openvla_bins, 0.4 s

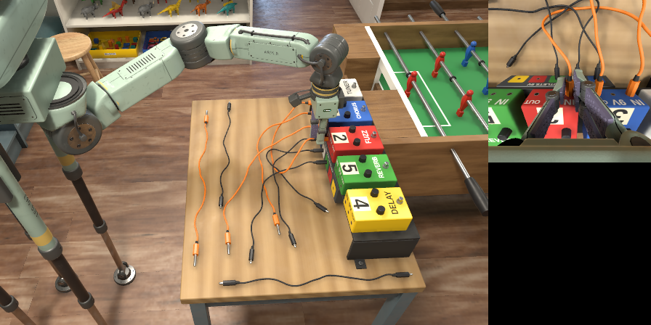R 200 -71 1059, 5 68 73, -5 -73 69, 13. Base. Camera 843, 0 -68 -73

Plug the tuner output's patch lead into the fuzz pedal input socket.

128 128 128 128 127 128 58 128 128 128
